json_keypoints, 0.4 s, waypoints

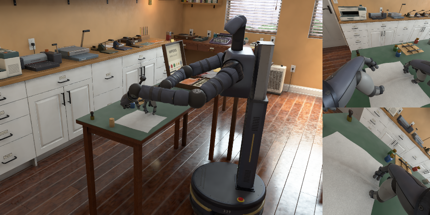R 549 156 801, 0 0 -100, 93 -38 0, 38, tips 15 20 125, 24 73 125, 7 74 125, -10 40 66, -21 39 60. L 607 331 902, -18 -56 -81, -95 30 0, 55, tips 15 -12 124, 24 -82 125, 7 -82 125, -10 -40 66, -21 -39 60. Base. Camera 140 1823 1510, 18 -91 -37, -98 -21 3
{"right": {"points": [549.7, 155.4, 920.9, 522.7, 166.4, 801.0, 576.3, 144.7, 800.8], "thumb": [14.7, 20.4, 124.6], "index": [24.1, 72.8, 125.5], "middle": [6.8, 73.6, 125.4], "ring": [-9.6, 40.0, 65.6], "little": [-21.4, 39.0, 59.8]}, "left": {"points": [628.0, 398.5, 999.3, 571.0, 342.5, 902.2, 642.9, 319.6, 902.5], "thumb": [14.5, -11.8, 124.2], "index": [23.6, -82.2, 125.0], "middle": [6.6, -82.2, 125.3], "ring": [-9.7, -40.4, 65.9], "little": [-21.4, -39.1, 59.8]}, "base": [0.0, 0.0, 0.000]}

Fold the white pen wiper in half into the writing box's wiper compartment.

{"right": {"points": [550.1, 154.8, 914.6, 522.9, 165.9, 794.7, 576.8, 144.0, 794.5], "thumb": [14.8, 20.1, 124.6], "index": [24.1, 72.0, 125.3], "middle": [6.8, 73.7, 125.3], "little": [-21.2, 39.0, 59.9]}, "left": {"points": [627.8, 397.9, 999.4, 571.2, 341.7, 902.2, 642.5, 319.0, 902.6], "thumb": [14.6, -12.3, 124.2], "index": [23.6, -82.4, 125.0], "middle": [6.6, -82.4, 125.3], "ring": [-9.8, -40.3, 66.0], "little": [-21.2, -39.3, 60.0]}}
